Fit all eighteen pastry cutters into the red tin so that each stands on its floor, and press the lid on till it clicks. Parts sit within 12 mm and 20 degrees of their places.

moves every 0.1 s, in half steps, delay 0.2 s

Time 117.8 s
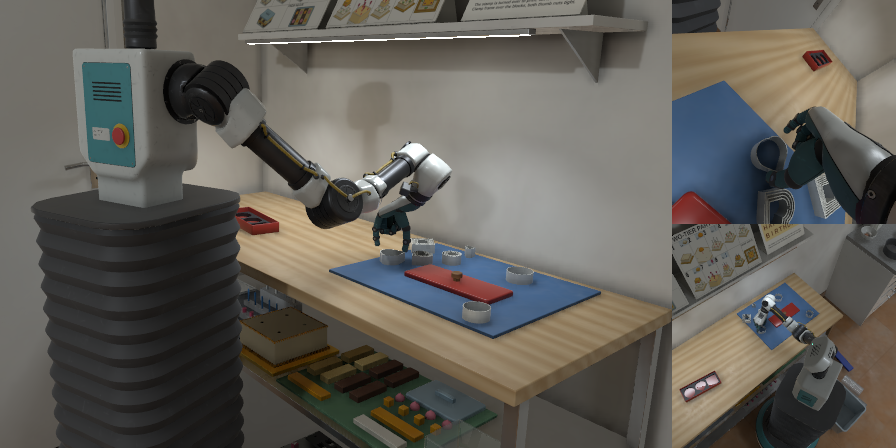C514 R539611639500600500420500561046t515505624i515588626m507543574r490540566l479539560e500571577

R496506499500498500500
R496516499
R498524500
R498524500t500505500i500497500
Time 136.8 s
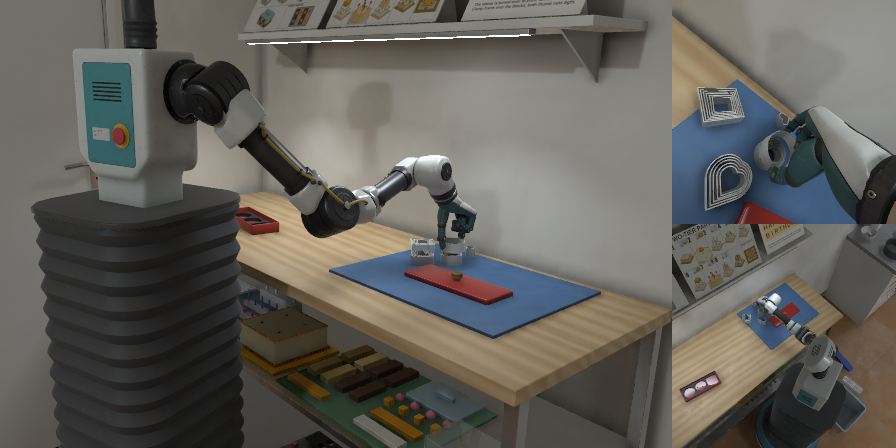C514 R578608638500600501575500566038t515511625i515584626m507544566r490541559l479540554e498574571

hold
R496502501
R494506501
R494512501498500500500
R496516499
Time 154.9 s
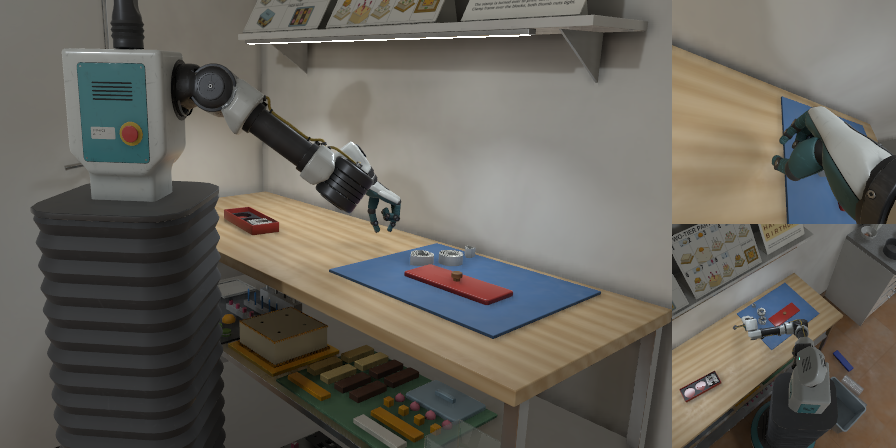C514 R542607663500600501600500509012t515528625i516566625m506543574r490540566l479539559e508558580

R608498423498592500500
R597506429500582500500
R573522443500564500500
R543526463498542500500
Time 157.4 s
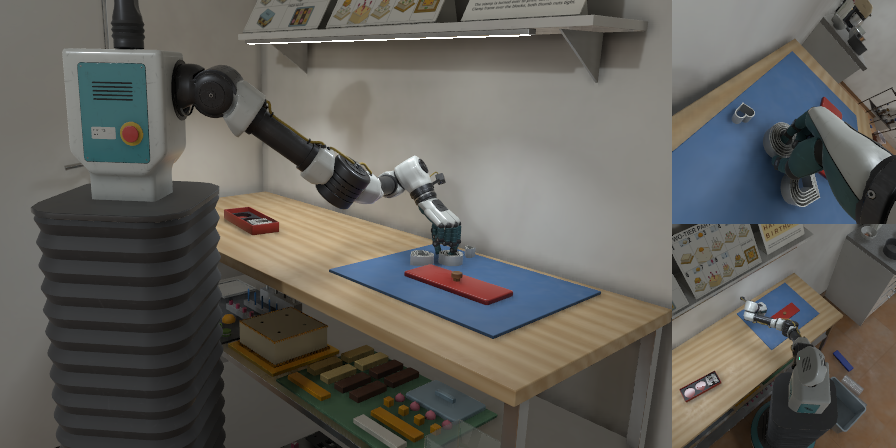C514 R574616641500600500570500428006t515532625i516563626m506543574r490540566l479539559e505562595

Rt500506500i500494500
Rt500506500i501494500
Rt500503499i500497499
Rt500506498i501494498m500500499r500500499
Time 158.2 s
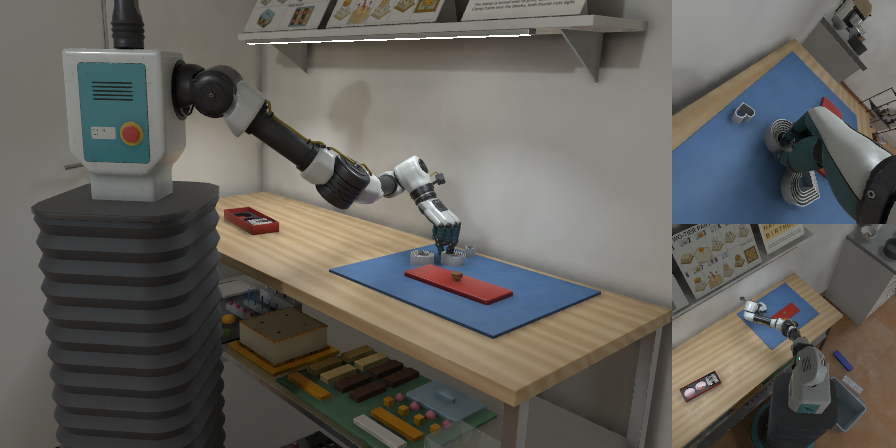C514 R574616641500600500570500428000t515539624i516556625m506543572r490540564l479539558e505562595

Rt502512496m500500497r500500497
Rm500500497r500500497l500500498
Rm500500497r500500497l500500498
Rm500500497l500500498
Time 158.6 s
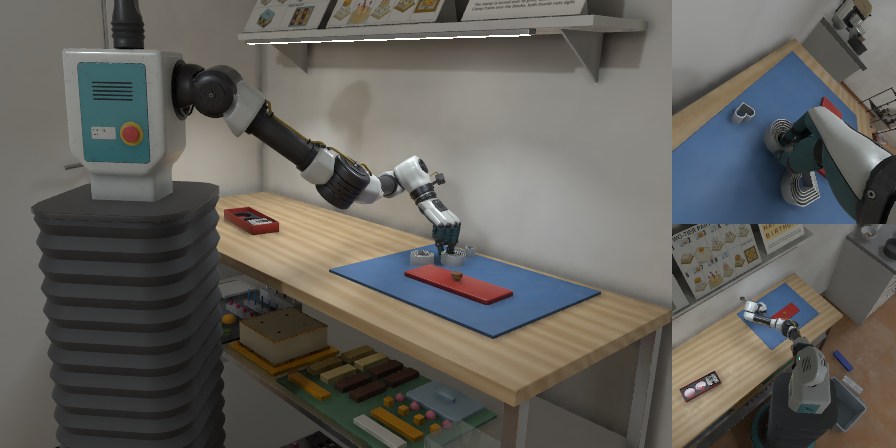C514 R574616641500600500570500428000t515539624i516556626m506544568r491540560l479540555e505562595

R498496498m500500497r499501498l500501498
Rm500500497r499501498l500501498
hold
Rm500501498r500501499l500501499
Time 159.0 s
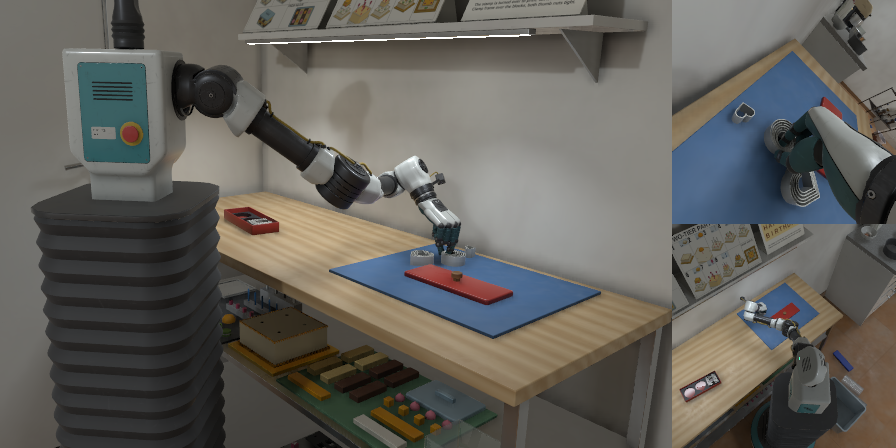C514 R574616641500600500570500428000t515539624i516556626m507544564r490541557l478541552e505562595

Rr500502499l500501499
Rm500501499
R498488500
R498476500
R496464499
R496454497
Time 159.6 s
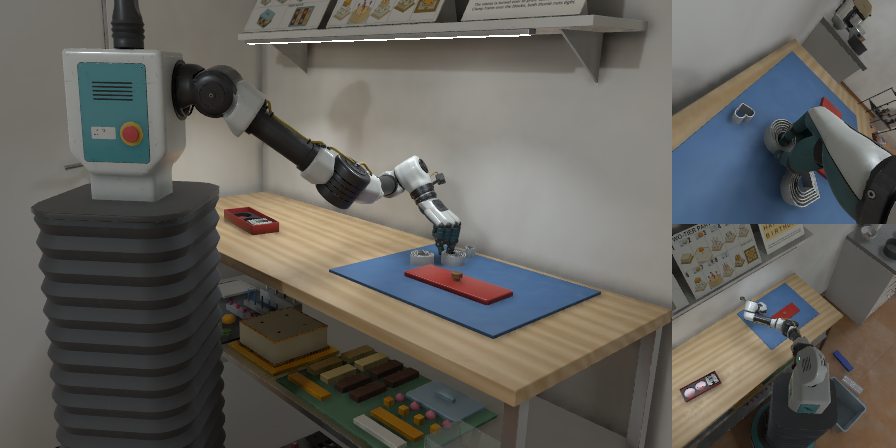C514 R574614641500600500570500428000t515539624i516556626m507545563r490543556l478542551e506561595

R485454508500494500500
R463460524500482500500t503512496
R435472548500464500500
R409484568500446502500
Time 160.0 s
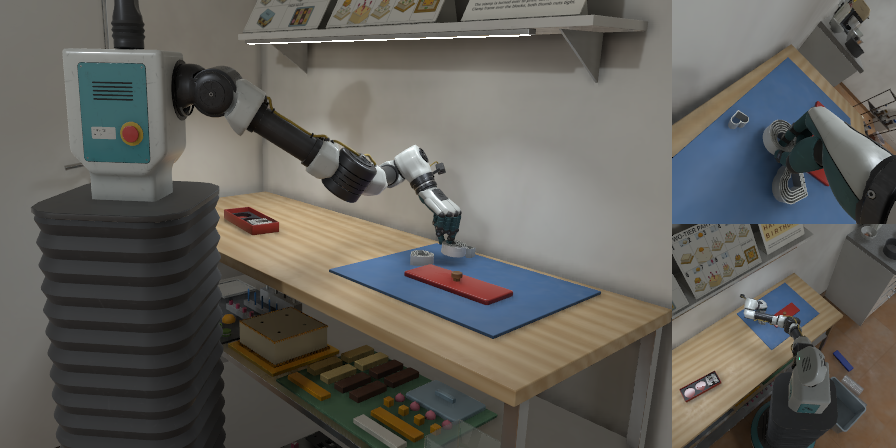C514 R573607643501600500572500431000t515539624i516556626m507545563r490543556l478542551e509556590

R391494581500436502500
R386498584500434500500
R388498584500434500500
R388498586502434500500
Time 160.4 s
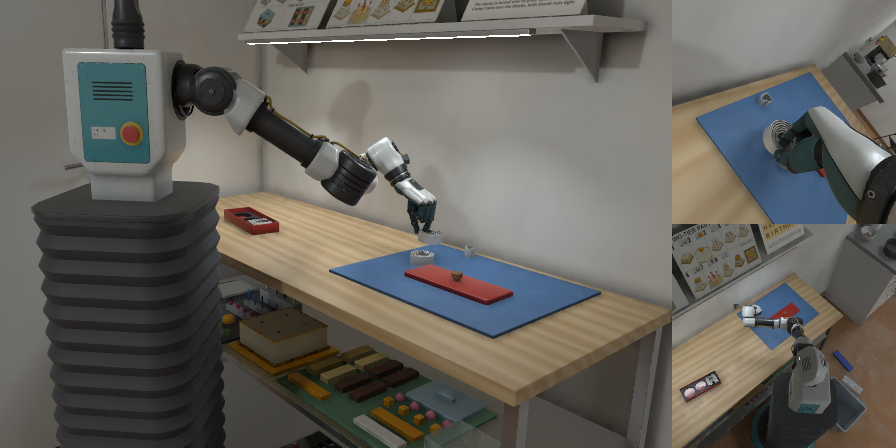C514 R553605657500600500593499463000t515539624i516556626m507545563r490543556l478542551e504564588

R388498586502434502500
R388498584500434500500
R388498584500434500500
R388498584500434500500
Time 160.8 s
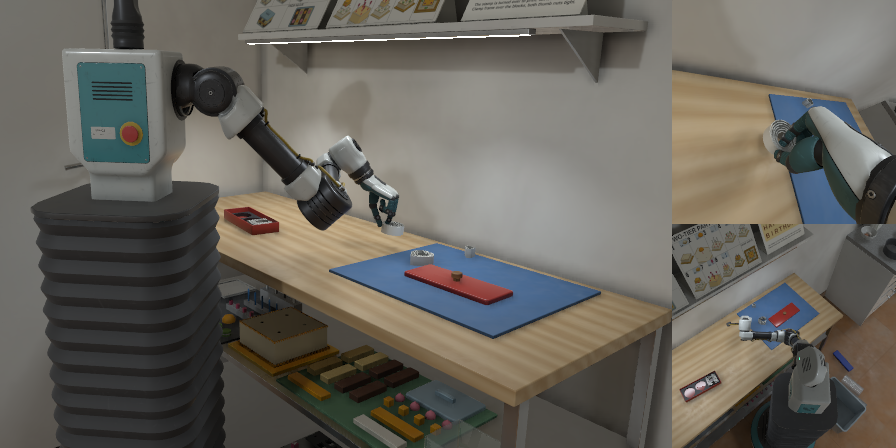C514 R530605674500600500599500510000t515539624i516556626m507545563r490543556l478542551e488579596

R388498584500432500500
R386498584500432500500
R386498584500434500500
R388498584502434500500
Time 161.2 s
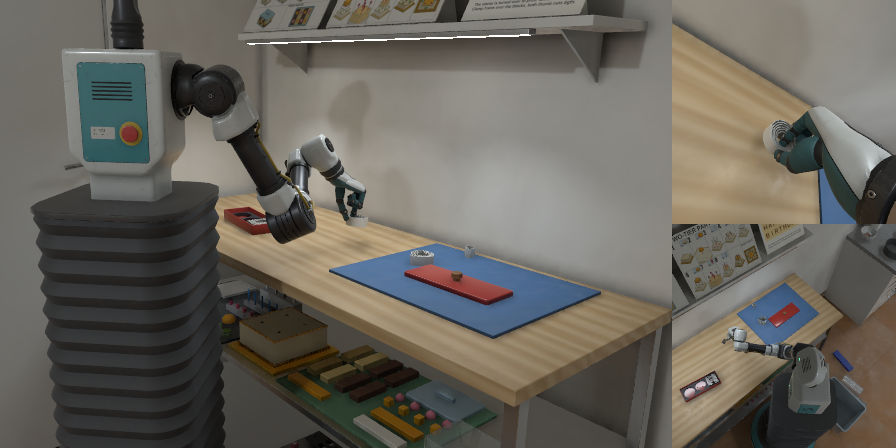C514 R507605692500600500583500555000t515539624i516556626m507545563r490543556l478542551e468588607

R388498584502432500500
R389498582500434500500
R389498581500434500500
R389496581502434500500
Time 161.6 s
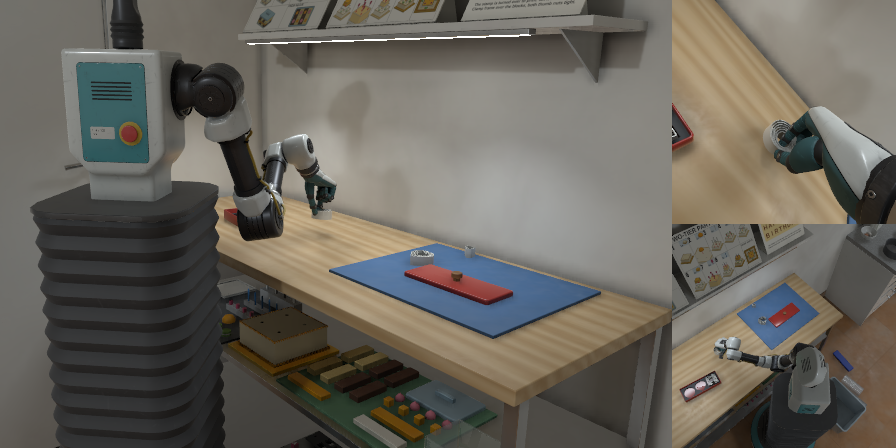C514 R484605710500600500548500588000t515539624i516556626m507545563r490543556l478542551e451589620

R389496582502432502500
R388498584500432502500
R388498584500434500500
R389498582500434500500
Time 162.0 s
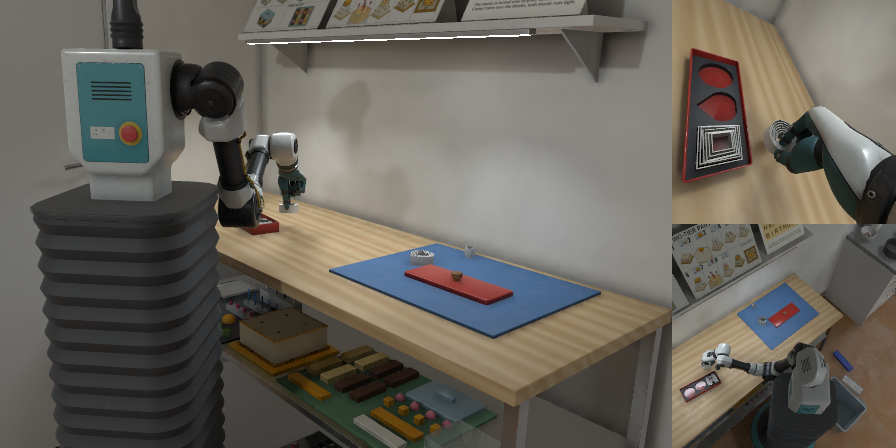C514 R461605727500600500502500600000t515539624i516556626m507545563r490543556l478542551e440583634

R398496572502440500500
R422496554502454500500
R452498532500470502500
R480498513
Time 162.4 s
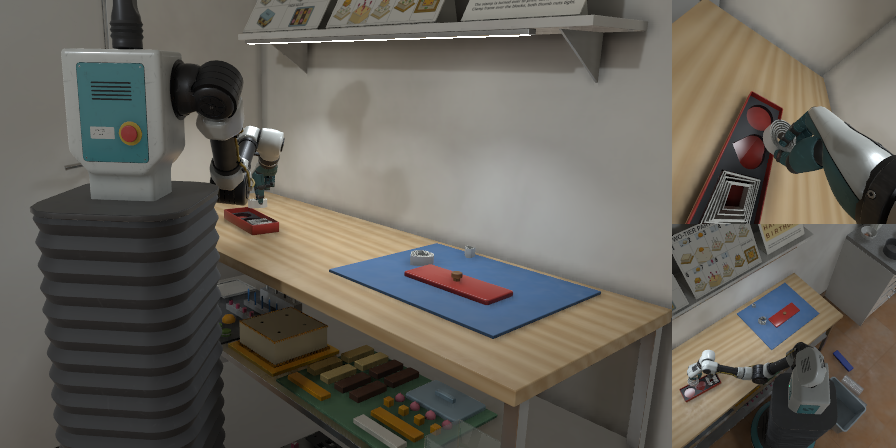C514 R439605744501600500459500591000t515539624i516556626m507545563r490543556l478542551e433571648

hold
hold
hold
hold
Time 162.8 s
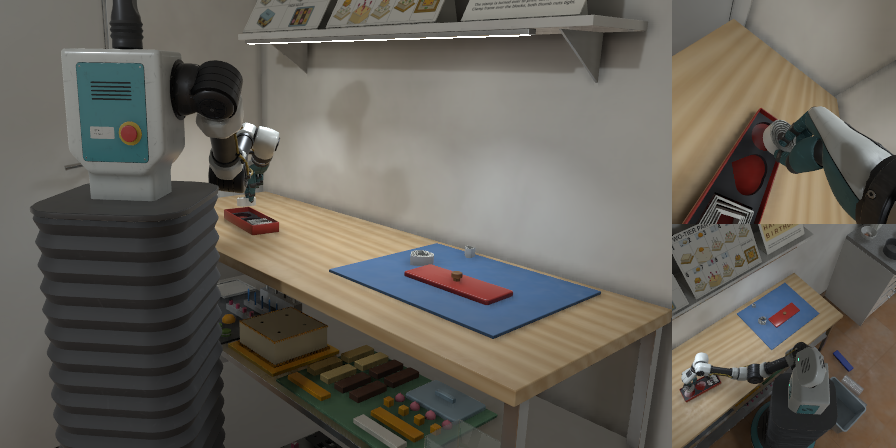C514 R435605747500600500450500587000t515539624i516556626m507545563r490543556l478542551e433568651

hold
hold
R498498498
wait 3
R479506505489500496500
R464516510479500494500
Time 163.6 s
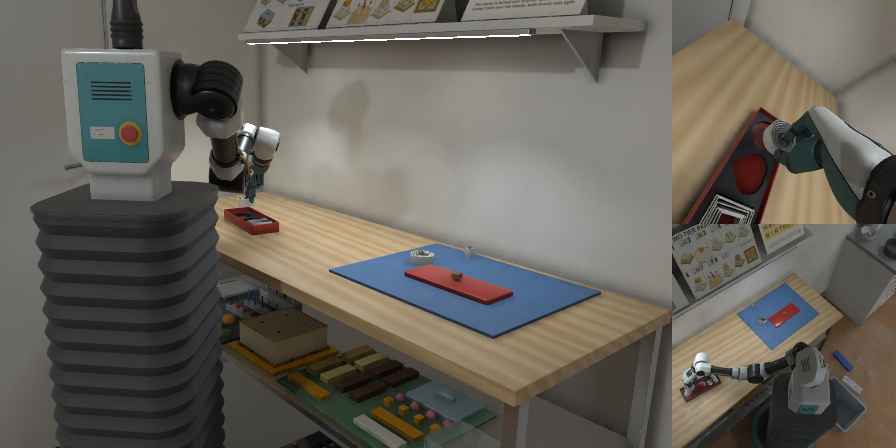C514 R435605747500600500451500587000t515539624i516556626m507545563r490543556l478542551e433568651

R468520511483500495500
R486522502
R498518498
R500514498
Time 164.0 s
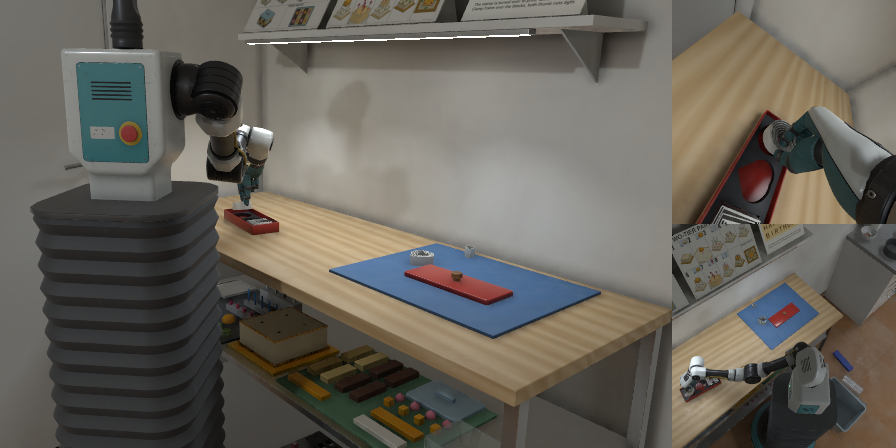C514 R430609748503599489451511586000t515539624i516556626m507545563r490543556l478542551e431562656

R497508504
R493504507
R493504505504500501500t503511496
R496508499508500503500
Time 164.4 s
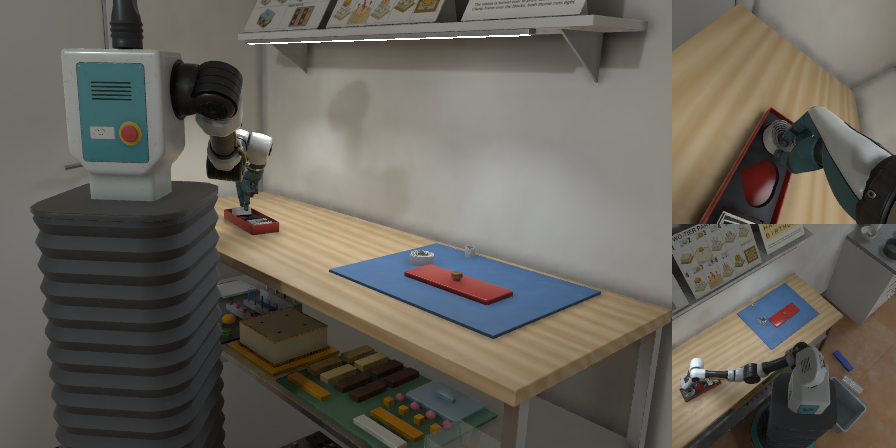C514 R430612749503599489451511586000t515539624i516556626m507545563r490543556l478542551e431561656

R499512494513500508500t503512496
R502512490519500509500i501491496
R502514488519500509500
R502512490515500509500
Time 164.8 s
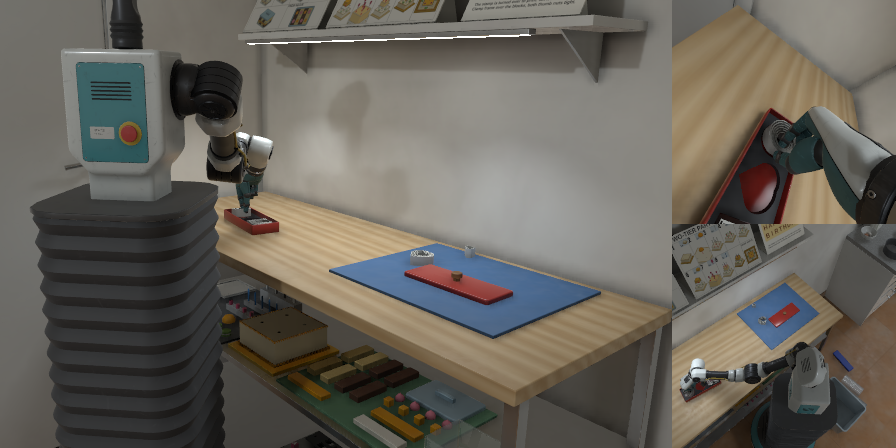C514 R430615749499600495451504587000t516537625i517554625m507545563r490543556l478542551e432566652

R501504494509500506500t502513496
hold
R498498498i502489496
hold
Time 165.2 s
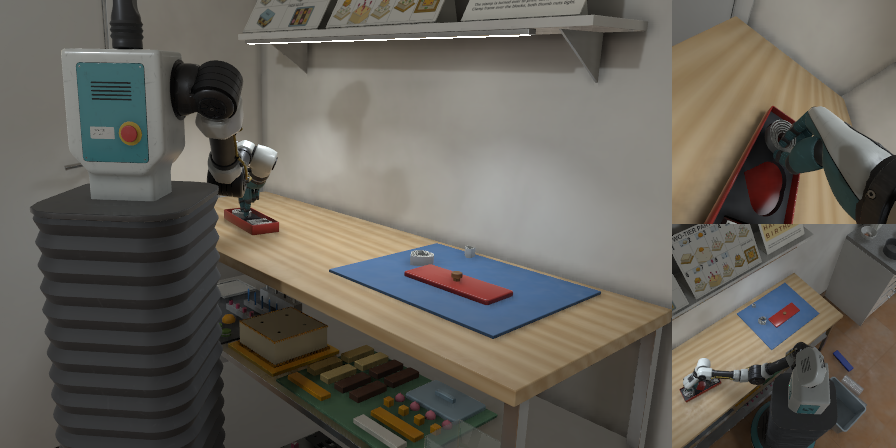C514 R430617748494600504451494587000t516538624i516555625m507545563r490543556l478542551e433571648

hold
Rt501506498i501494498
Rt500499500i499500500
Rt500498500i500502500
Rt500496500i499504500
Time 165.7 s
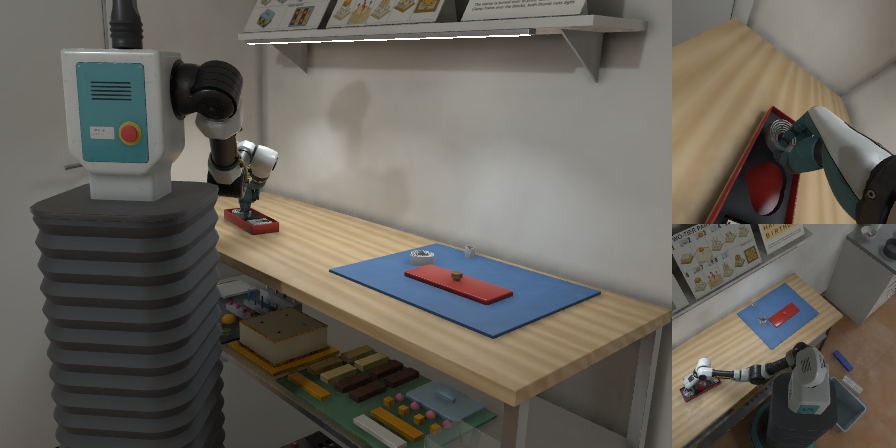C514 R430617748494600504451493587000t516538624i516556625m507545563r490543556l478542551e433571648

hold
Rt500497500
Rt500497500i500501500
hold
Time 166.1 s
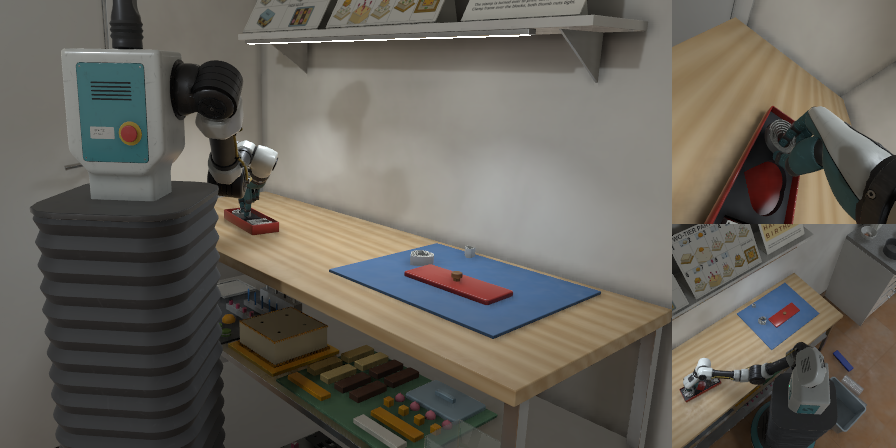C514 R430617748494600504451494587002t516535624i516560625m507545563r490543556l478542551e433571648

R496498501498500498500t500493501i500503500m500498503r500500503l500499503
R493498505495500493500t499493501m500498505r500499504
R493498507495500491500t499490501i499506500m500499507r500497505l501498506
R493498505495500491500t498491500r500498505l500499503
R493498503t498489500i499505500m500500503r500499505l500500503
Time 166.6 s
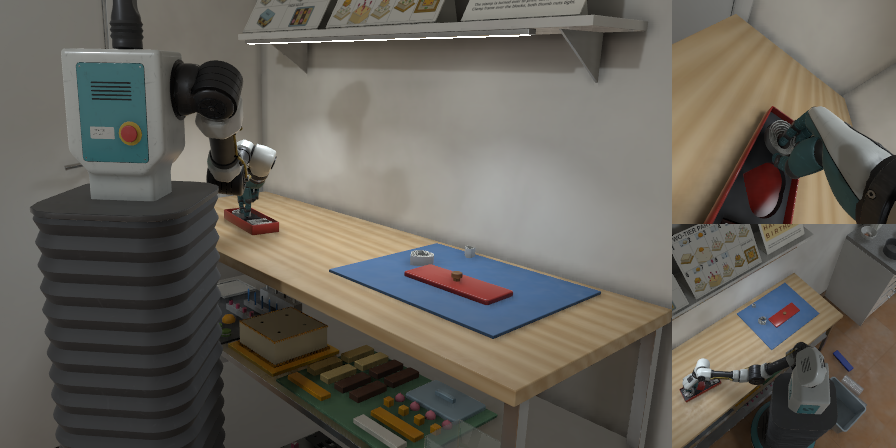C514 R430617749498600502451497587008t516530624i516563625m507543568r490541560l478540554e432569650

R493498503m500500502l500500502
R495496503t500495500i500504500m500500502r500500502
R495494503t500501500m500500502r500500502
R496494501t501503500m499500502l501500501
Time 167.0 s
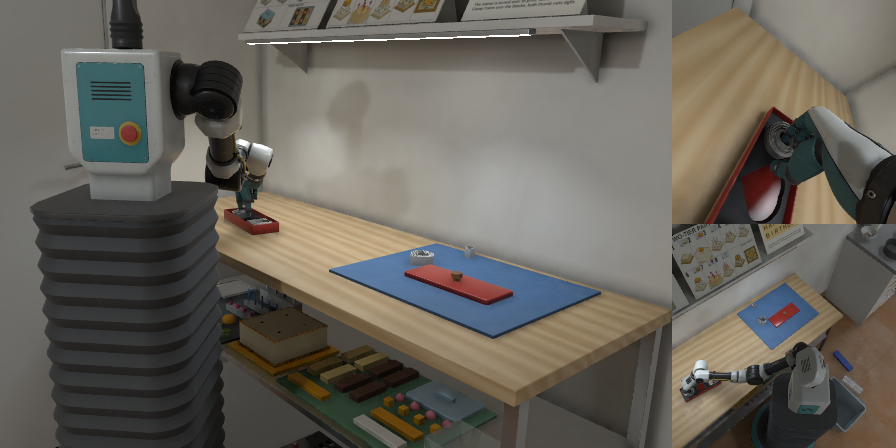C514 R429617750500600500451500587021t514520624i515568625m507543571r490540565l478540558e431567652

R498492500m499500502
R499480496
R499462496t500501500l500499501
R511454486500498500500t500505500i500495500
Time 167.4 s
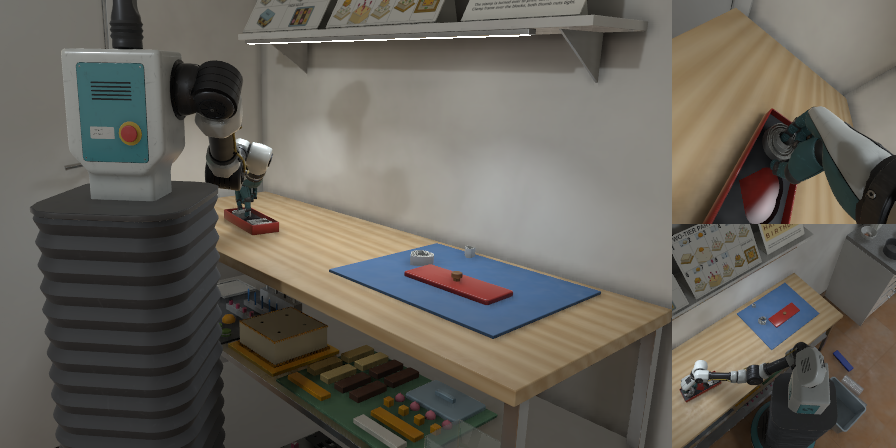C514 R429616750500600501451500587019t515522624i515570625m506543573r490540566l479540559e431567652

R532454469500494500500
R560468443498488500500t500505500
R585484419498482500500t500504499i500496499r500500499
R602496404500478500500t500499500i500499500r500500499
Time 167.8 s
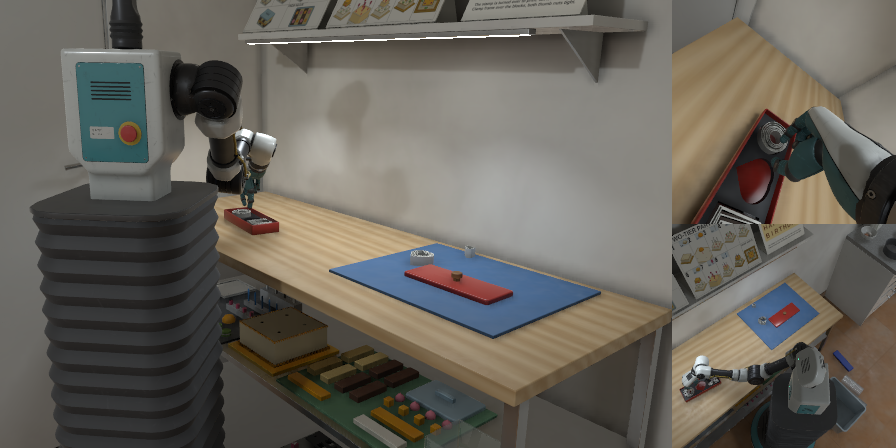C514 R438607742500600500446500584012t515528624i515566626m506543574r490540566l479539560e434571648

R609498397500478500500t500500501r500500499
R609498397498478500500t500499500r500500501
R607498396498476500500t500501500r500500501
R607498398498476502500
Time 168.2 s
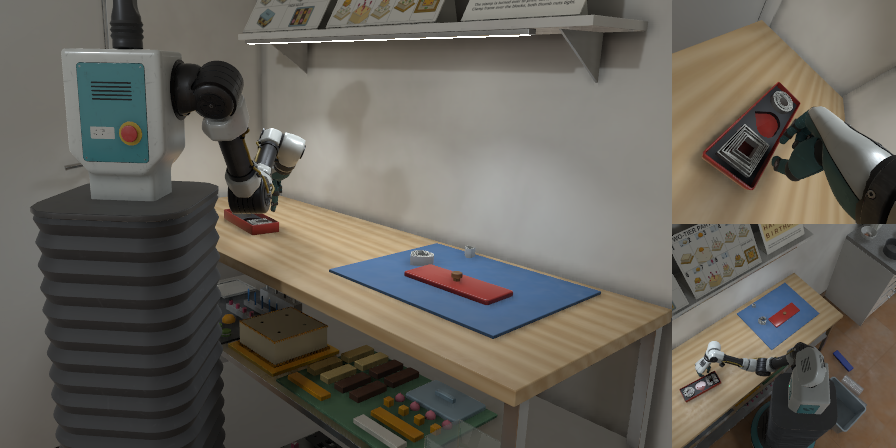C514 R457607724501600501435500576012t515528625i515565626m506543574r490540566l479539560e454581634

R607498398498478502500
R609496399498478502500
R609496397500478502500
R609496399500478500500
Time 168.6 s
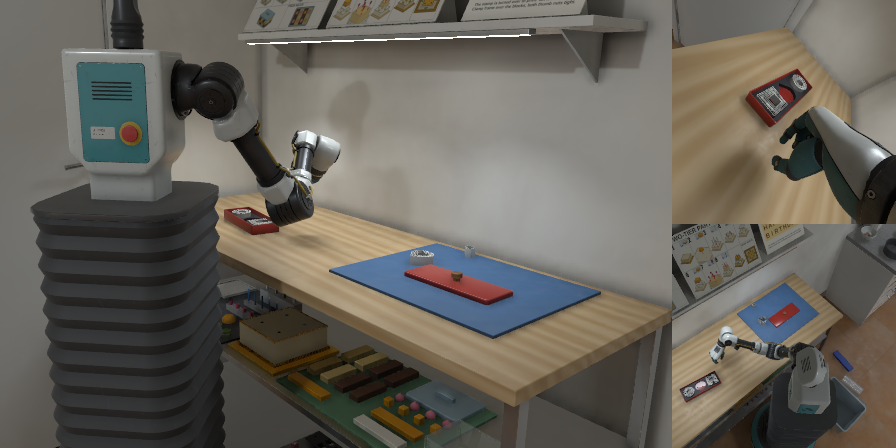C514 R480608703501600500423500564011t515528624i515565626m506543574r490540566l479539560e481579616

R607498398500478500500
R606496400500478502500
R606496400498478502500
R608496401498478500500
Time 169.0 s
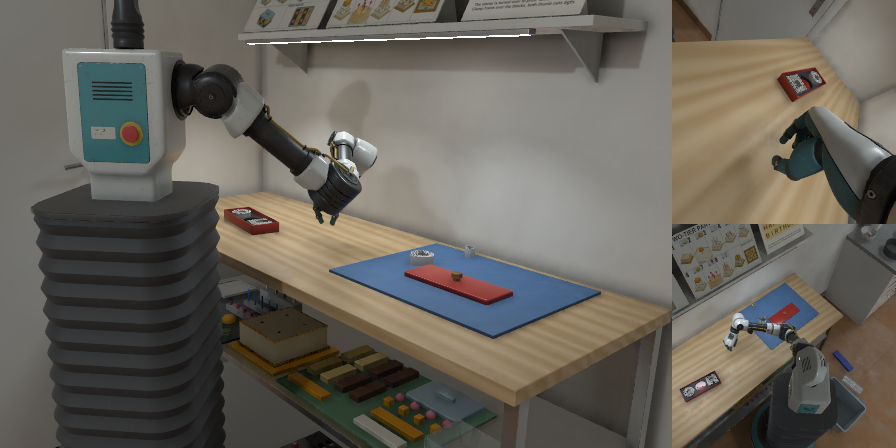C514 R503608683500600501414500551011t515528624i515565626m506543574r490540566l479539560e506561596

R608496401500478500500
R606496400500478500500
R606496400498478500500
R604496400498478500500
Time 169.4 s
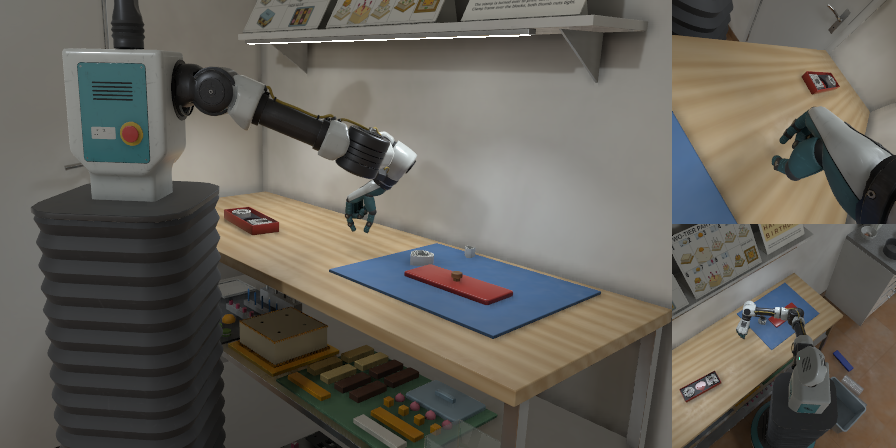C514 R526608662500600501407500537011t515528624i515565626m506543574r490540566l479539560e517540586

R604496400500478500500
R592504410500480500500
R569520429498484500500
R538524454496490499500
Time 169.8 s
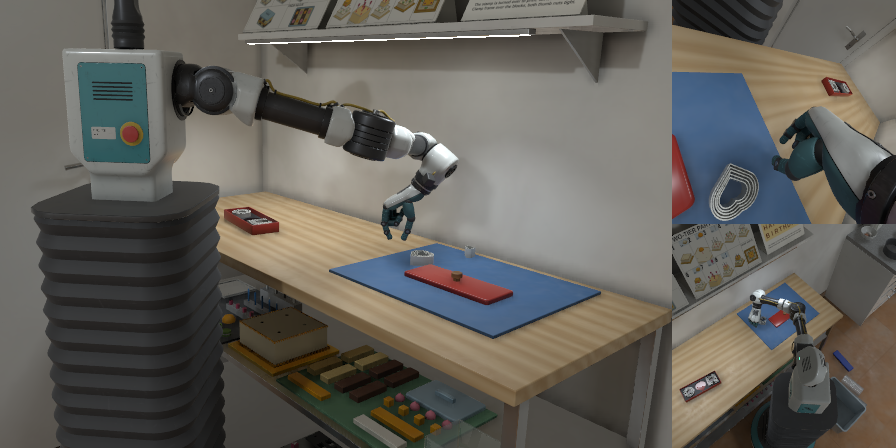C514 R548608643500600502403500522011t515528624i515565626m506543574r490540566l479539560e518537588

R512514480
R495502495498498500500
R492498501
hold
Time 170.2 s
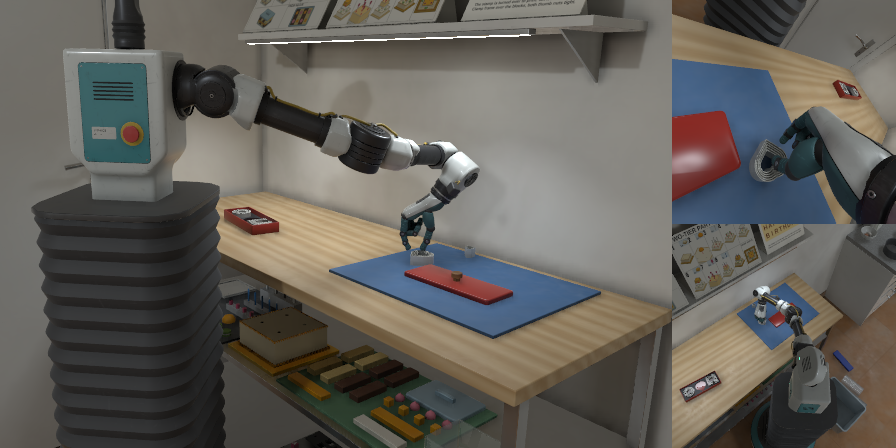C514 R554611637500600501402500518011t515528624i515565626m506543574r490540566l479539560e516542592

hold
hold
hold
R492496499
R490494498
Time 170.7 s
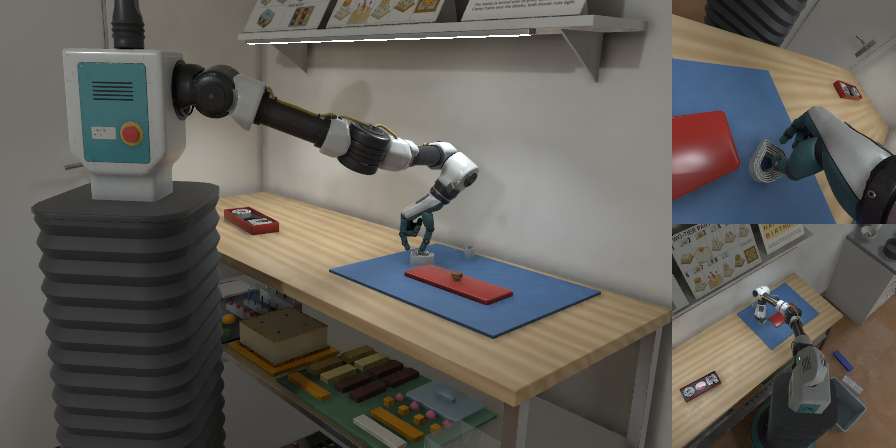C514 R554611637500600501402500518011t515528624i515565626m506543574r490540566l479539560e516542593

hold
hold
hold
R494502497
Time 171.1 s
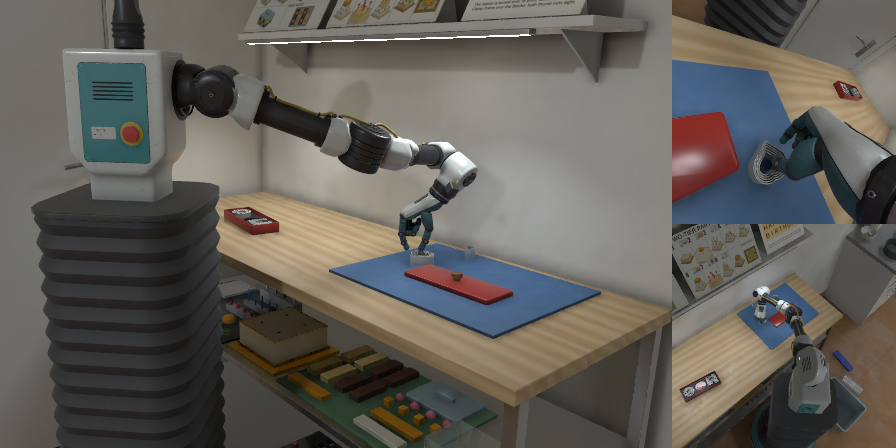C514 R554611637500600501402500518011t515528624i515565626m506543574r490540566l479539560e516542592

R495510495498498500500
R495518495
R494522497
R494514497
R494502499
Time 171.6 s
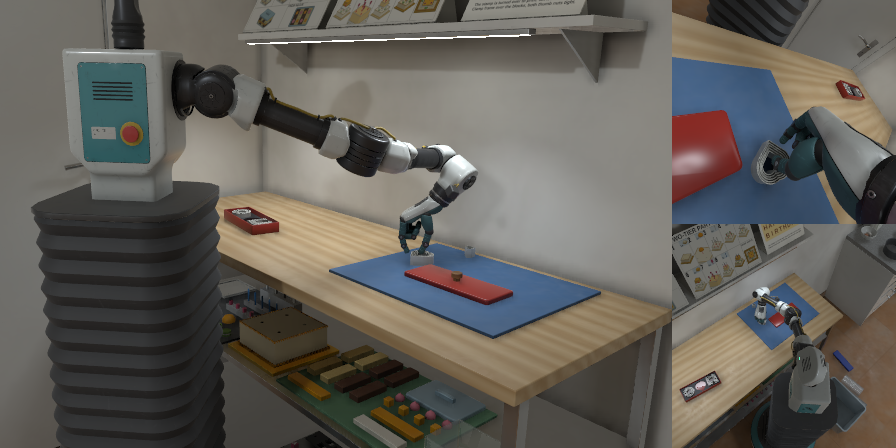C514 R554615636500600500401500517011t515528624i515565626m506543574r490540566l479539560e515545594

hold
Rt500504500i500495500
hold
Rt500504500i500494500
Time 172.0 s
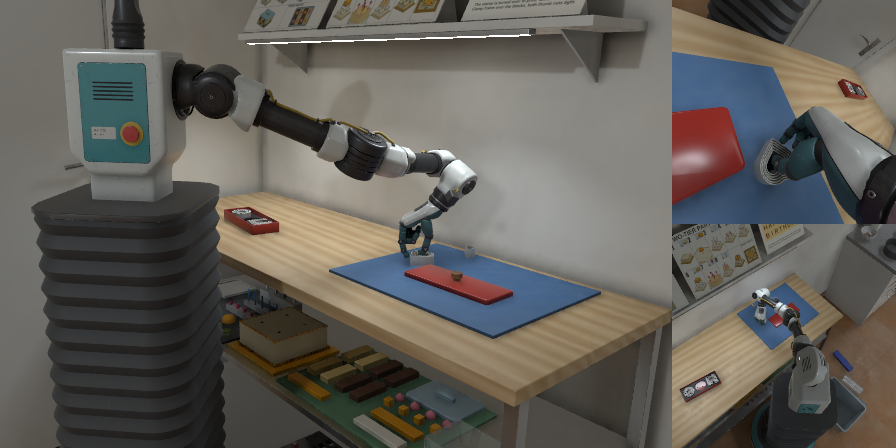C514 R554616636500600500401500517010t515529624i516565626m506543574r490540566l479539560e514546595

Rt500504500i501494500
Rt500504500i501494500
Rt500504500i501494500
Rt500504500i501494500
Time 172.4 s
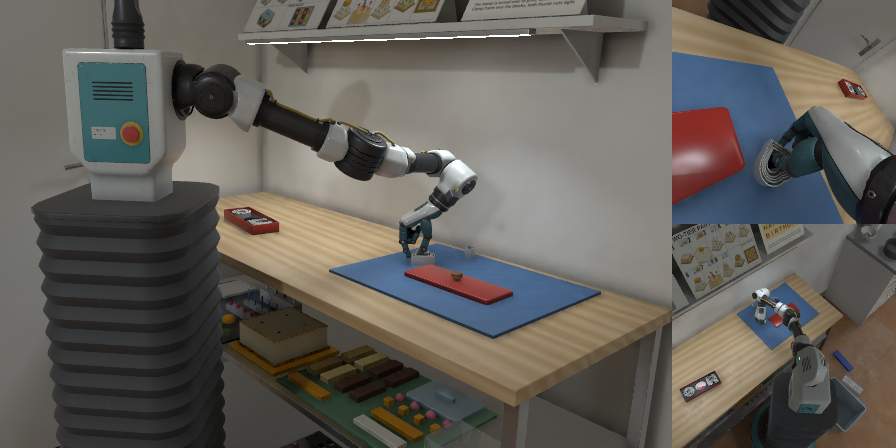C514 R554616636500600500401500517001t515534624i516557626m506543574r490540566l479539560e514546595

Rt499504500i500495499
Rt500501500i500496499
Rt501505498i501493497m500500499r500500498l500500499
Rt501510496i502489496m501500497r500500497l501500497
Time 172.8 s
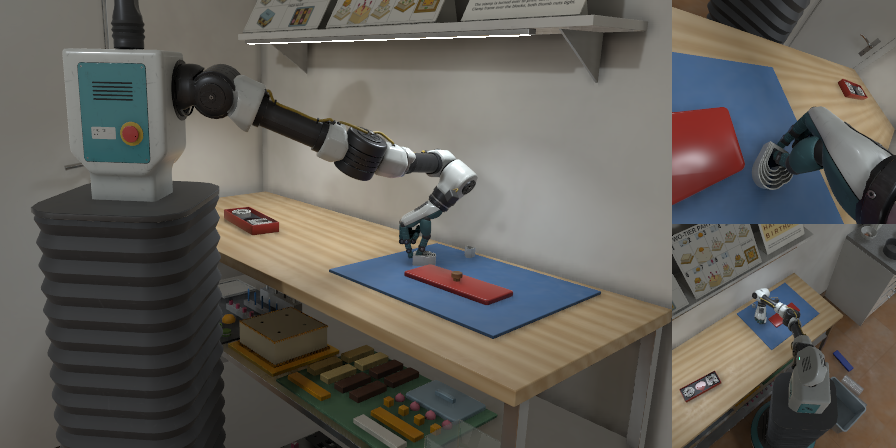C514 R553616636500600500401500517000t515536625i516554626m506543574r490540566l479539560e514546595

Rt501512495i502488495r500500497
Rt501512496i502489496m500500497r500500497l501501497
Rm500500497r500500497l501501497
Rm500500497r500500497
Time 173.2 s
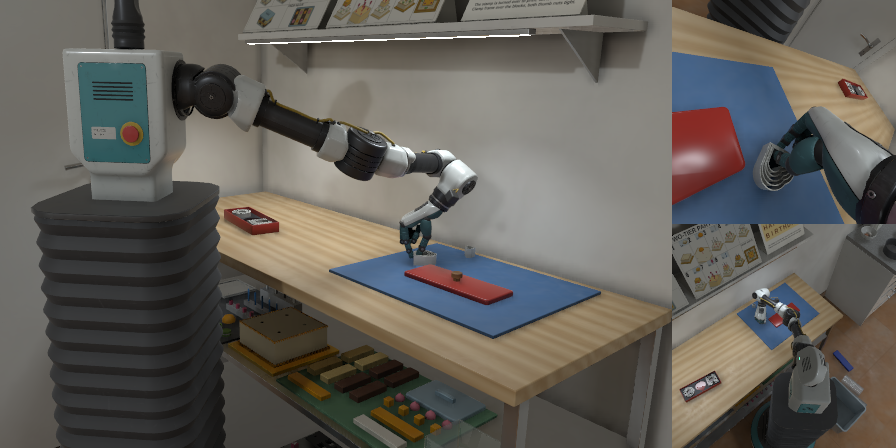C514 R554616636500600500401500517000t515537624i517552625m507543571r490540563l479539557e514546595

Rm500500497r500500497l500500498
Rm500500497r500500497l500500498
R494492499
R494480499m500500497r500501498l500501498
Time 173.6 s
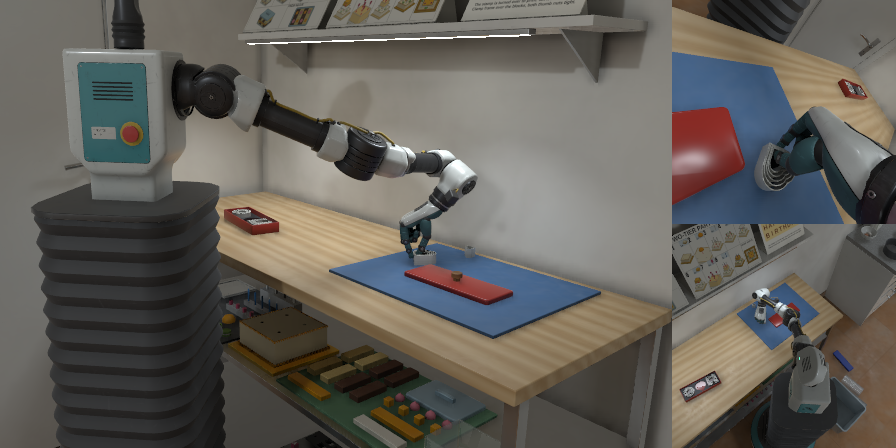C514 R554616636500600500401500517000t515537624i517553626m506543567r490540560l479540554e514546595

R496466497
R496456497
R489452502t502511497m500501498r499501499l500501499
R468456521
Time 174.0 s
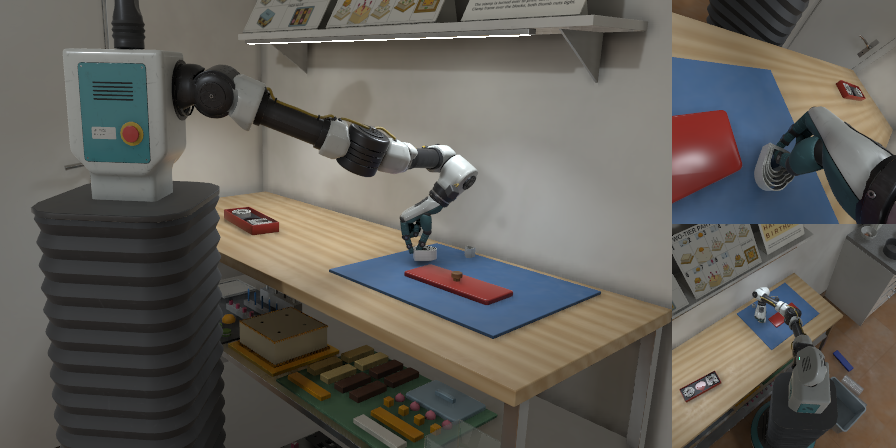C514 R554611636500600500401500517000t515537624i517553626m506543564r490541558l479541552e516542592

R442468545
R411482572502502500500m500501500r500501499
R392492589
R384496596
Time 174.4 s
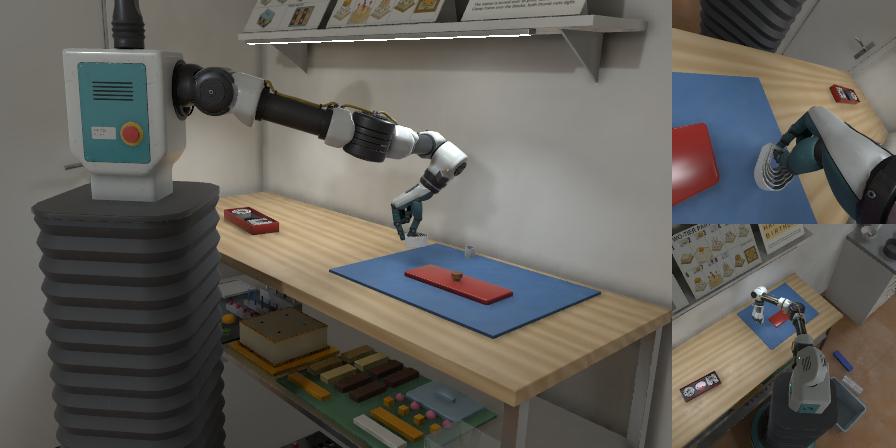C514 R543605645501600500401501517000t515537624i517553626m506545563r490541557l478542551e518535587

R384496600502502500500
R386496600
R386496598500502500500
R384496598
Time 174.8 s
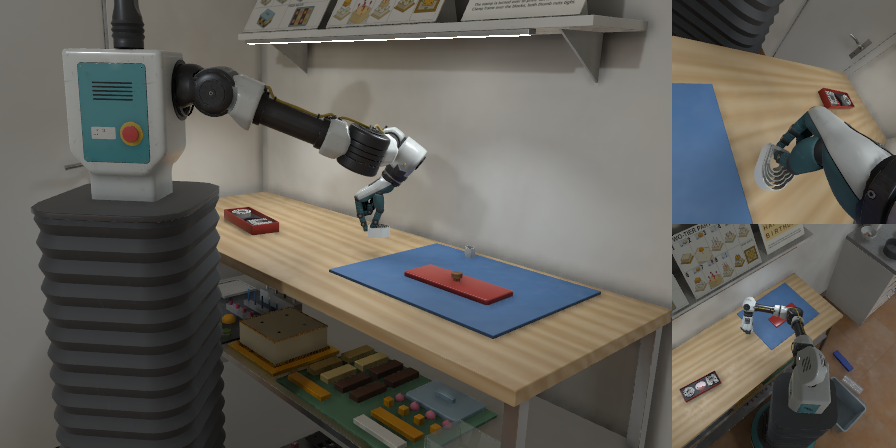C514 R520605665501600500402501518000t515537624i517553626m506545563r490542556l478542551e513548592

R386496596500502500500
R386498598502502500500t503511496r500501499
R384498598502502500500
R384498598
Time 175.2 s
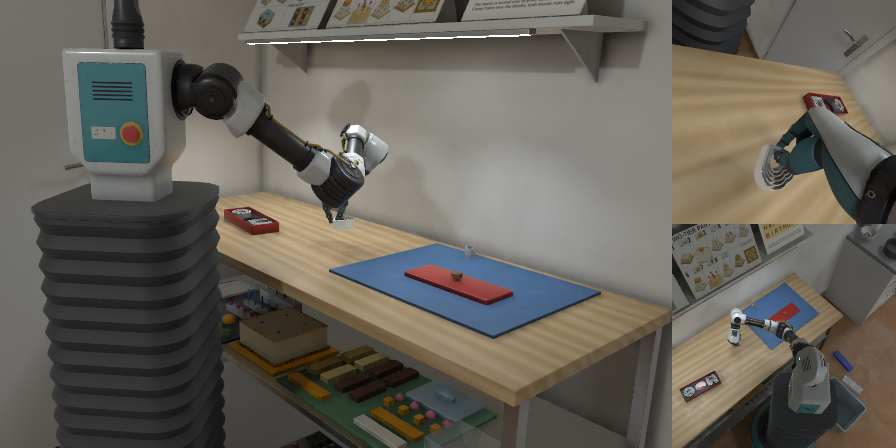C514 R493605688500600500402500520000t515537624i517553626m506545563r490542556l478542551e497568610

R386496596500502500500
R386496596
R386496596
R384496596502502498500
